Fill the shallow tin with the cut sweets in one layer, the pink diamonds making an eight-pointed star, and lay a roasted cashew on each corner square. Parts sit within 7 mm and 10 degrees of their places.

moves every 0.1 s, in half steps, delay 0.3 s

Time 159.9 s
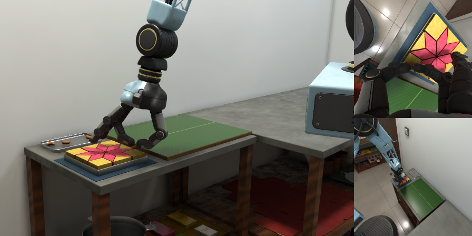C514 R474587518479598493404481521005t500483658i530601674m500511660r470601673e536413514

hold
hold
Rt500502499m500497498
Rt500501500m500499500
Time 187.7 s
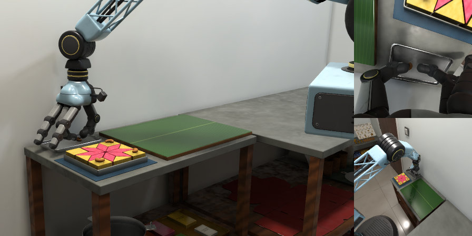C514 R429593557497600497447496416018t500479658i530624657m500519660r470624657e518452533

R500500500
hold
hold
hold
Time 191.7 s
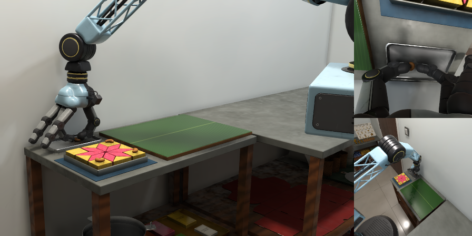C514 R427596558495600495434493426012t500482658i530624657m500517660r470624657e518455534

Rt500504500m500495500
Rt500500499m500499499r500500501
Rt500502497i500495505m500496497r500496504
Rt500502497i500493506r500493506
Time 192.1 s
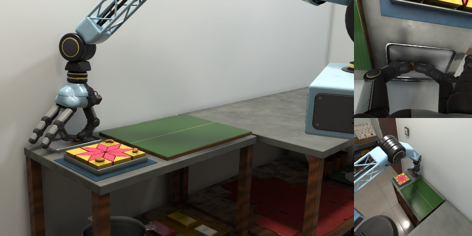C514 R427596558495600495434493426005t500484659i530624657m500512660r470624657e518455534

Rt500504498i500493506m500495498r500493506
Ri500491507r500492506
Ri500495503m500496499r500492506
Ri500498501r500492506
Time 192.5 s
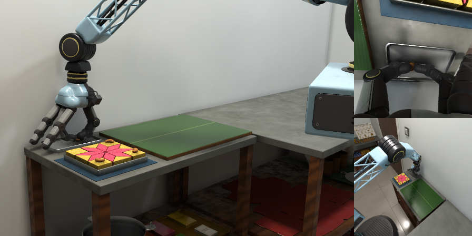C514 R427596558495600495434493426005t500483658i530620662m500511659r470620661e518455534

R500494500r500492505
R500486500i500502499r500492505
R500470500
R500454500r500494503
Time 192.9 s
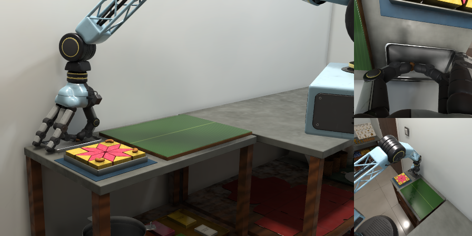C514 R427596558495600495434493426004t500484658i530609670m500512660r470611668e518455534

R501446493
R505448480
R508460461500504500500r500498501
R514476443500512500500
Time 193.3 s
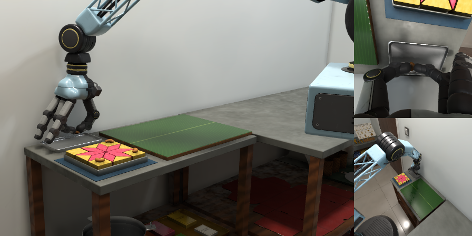C514 R427588558495600495434493426004t500484658i530609669m500512660r470603672e519451533

R518490427499524499500
R519496423499536499500
R519498423499544499500
R519498423500548500500
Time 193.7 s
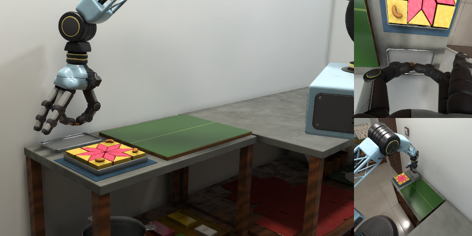C514 R429581548494600495429493430004t500484658i530610669m500512660r470601673e521441528

R518498424501548499500
R518498424500546497500
R515506436499540499500
R512516454500528500500
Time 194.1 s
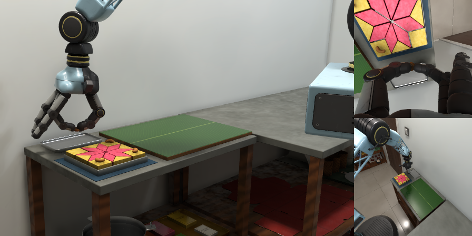C514 R433581531493600497410492458004t500484658i530610669m500512660r470600673e519431516

R507518474500516500500
R502508489
hold
hold
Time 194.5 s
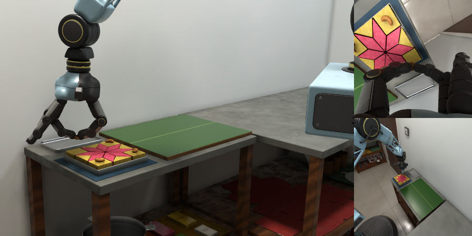C514 R436583519493600499402493483004t500484658i530610669m500512660r470600673e515425504

hold
R496510499500502500500
R494518497
R496524496500502500500
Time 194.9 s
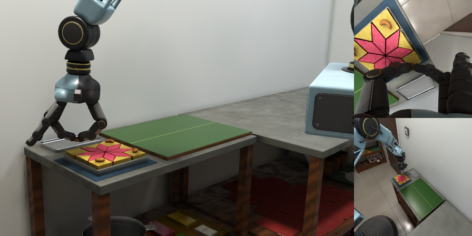C514 R436583518493600499402493484004t500484658i530610669m500512660r470600673e515425503

R499524499
R500518500
R500512500
R500506500
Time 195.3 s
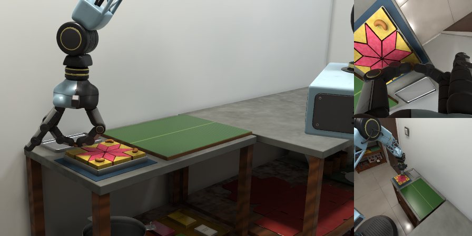C514 R435587517493600499401493485004t500484658i530610669m500512660r470600673e513428503

hold
hold
hold
Rt500502498i500501500m500498499
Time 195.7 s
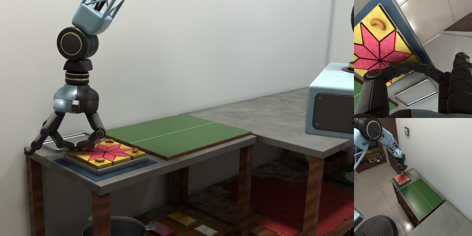C514 R435590518493600499401493485004t500484658i530610669m500512660r470600673e511430503

Rt500500501m500499500
Rt500499500m500501500
Ri500500501
Rt500498500i500498502m500502500
Rt500498500i500498501m500502500
Rt500495500i500502498m500506500r500504498
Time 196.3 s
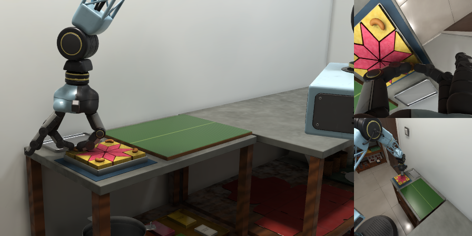C514 R435590518493600499401493485006t500483659i530610669m500512660r470600673e511430503

Rt500496499i500510492m500506500r500514492
Ri500513490r500516490
Ri500512491r500516489
Ri500508494r500512491
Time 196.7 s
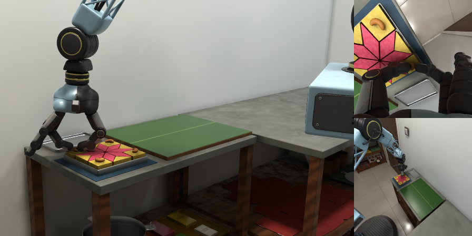C514 R435590518493600499401493485012t500481659i530609669m500516660r470602673e511430503

Ri500505496r500509493
R501492499
R501476499r500502498
R504454501
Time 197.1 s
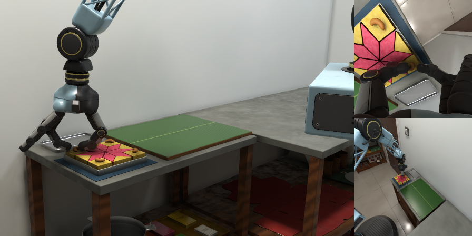C514 R435590518493600499401493485017t500479658i530623658m500519660r470621660e511430503

R510434504
R520420508r500503497
R532414513
R540418515500500497500
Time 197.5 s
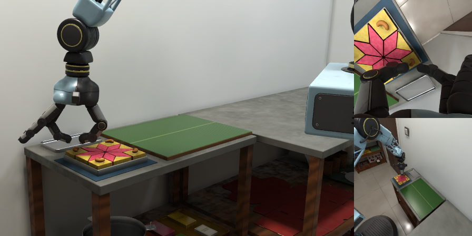C514 R436583518493600499401493485018t500478658i530624657m500519660r470622659e514426502

R546426518500500494500
R548436519
R549444520498500496500
R546458518
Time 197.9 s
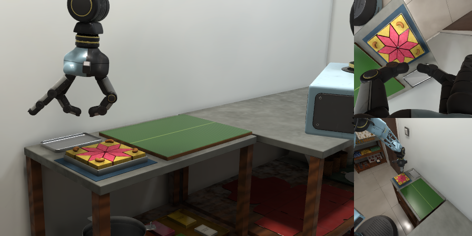C514 R443565520493600500401493485018t500478658i530624657m500519660r470622659e525414501

R536470514501502496500
R522484509e517488502
R507494504500500497500e507498507
hold
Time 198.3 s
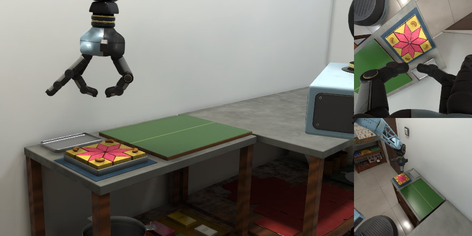C514 R453554524495600499401495485018t500478658i530624657m500519660r470622659e536405500

R499500499
hold
hold
R501508493500490500500
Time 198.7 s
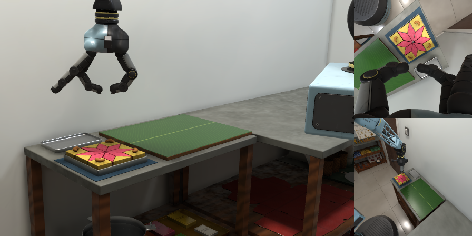C514 R455552525497600500401497486018t500478658i530624657m500519660r470622659e538403500

R501516484500478500500
R500530473500464500500
R500540465500452500500
R499546459500444500500
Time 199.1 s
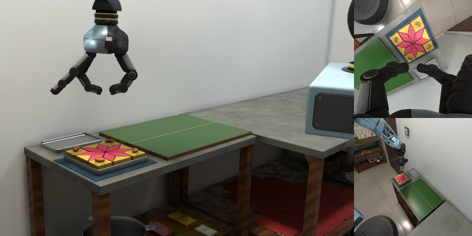C514 R455553524497600500402497480018t500478658i530624657m500519660r470622659e538403500

R501546457500442500500
R501546457499442501500
R499546456499444501500
R501546457500444500500
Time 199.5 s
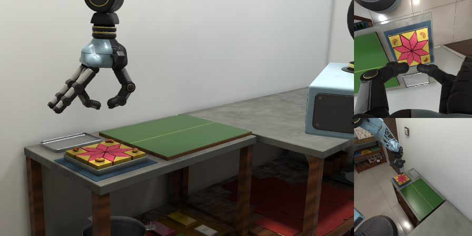C514 R455562516497600499416497446018t500478658i530624657m500519660r470622659e535407503

R499546456500442500500
R499546459500444500500
R500542462500448500500
R499532469500460500500
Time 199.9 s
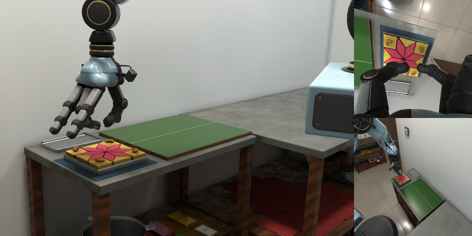C514 R455572507498600497447497415018t500478658i530624657m500519660r470622659e531412507

R500522479500474500500
R501510490500486500500
hold
hold
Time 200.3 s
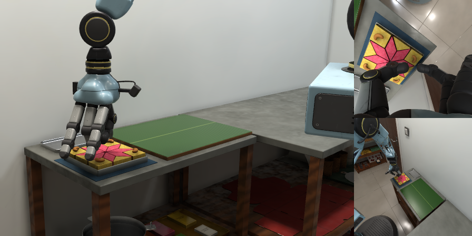C514 R455581499499600497480497402018t500478658i530624657m500519660r470622659e526419510

hold
R499510501499498501500
R499522501
R499532501499498501500
R500532500
